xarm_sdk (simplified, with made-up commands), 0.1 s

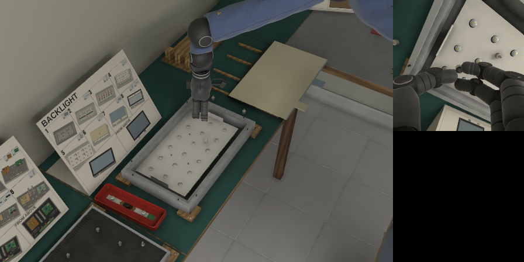R 882 -247 74, -1 -1 -100, -48 88 0, 0, tips 0 -13 158, 15 14 161, -15 4 157. Base. Camera 235 790 1304, 37 -57 -74, -84 -54 0
arm.set_servo_cartesian([882.1, -247.1, 74.1, -179.9, -0.5, -151.2])
arm.set_gripper_position(0)
arm.move_thumb(0.0, -13.1, 158.0)
arm.move_index(15.2, 13.6, 161.4)
arm.move_middle(-15.2, 3.8, 157.4)
base.move(0.0, 0.0, 0.0)

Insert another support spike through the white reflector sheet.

arm.set_servo_cartesian([887.7, -214.0, 74.4, -180.1, -0.1, -165.2])
arm.move_thumb(0.0, -6.9, 154.4)
arm.move_index(15.2, 2.6, 155.4)
arm.move_middle(-15.2, 4.4, 157.3)
